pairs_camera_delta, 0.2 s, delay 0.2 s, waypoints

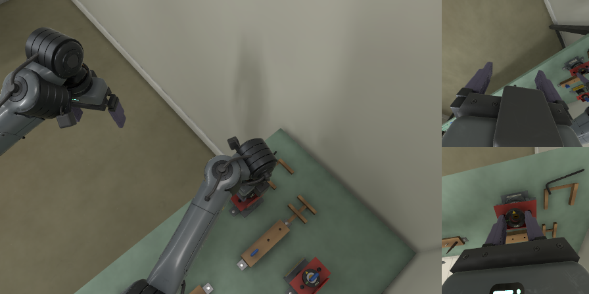R 74 115 841, 0 44 90, 76 -58 28, 41. L -280 -69 720, 0 44 90, 99 14 -7, 94. Base. Camera 910, 0 -44 -90

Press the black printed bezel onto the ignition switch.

R: position x=+1 y=+1 z=+1 rotation rx=+0.1 ry=+0.3 rz=-0.1 grip=-39 | L: position x=+0 y=+0 z=+0 rotation rx=-0.1 ry=+0.0 rz=+0.0 | base forward=+0 left=+0 turn_left=+0.1
